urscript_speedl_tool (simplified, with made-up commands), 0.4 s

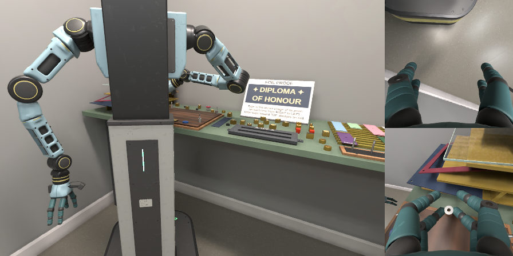R -215 160 1197, -81 55 21, 25 0 97, 28, tips 18 -22 131, 19 22 131, -19 14 132, -19 -14 131. L -535 594 700, 2 98 -19, 13 -19 -97, 112, tips 19 66 131, 19 -66 131, -19 -66 131, -19 66 131. Base. Camera 1074, 0 29 96, 100 -2 0

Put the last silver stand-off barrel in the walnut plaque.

right: speedl(in_tool([0.012, -0.161, 0.057, 0.39, 0.00, -0.27]), a=5)
right: rq_move(191)
right: set_thumb([0.000, 0.000, 0.000])
right: set_index([0.000, 0.000, 0.000])
right: set_middle([0.000, 0.000, 0.000])
right: set_ring([0.000, 0.000, 0.000])
left: speedl(in_tool([0.000, 0.000, 0.000, 0.00, 0.00, 0.00]), a=5)
left: rq_move(0)
left: set_thumb([0.000, 0.000, 0.000])
left: set_index([0.000, 0.000, 0.000])
left: set_middle([0.000, 0.000, 0.000])
left: set_ring([0.000, 0.000, 0.000])
set_base([0.000, 0.000, 0.000])
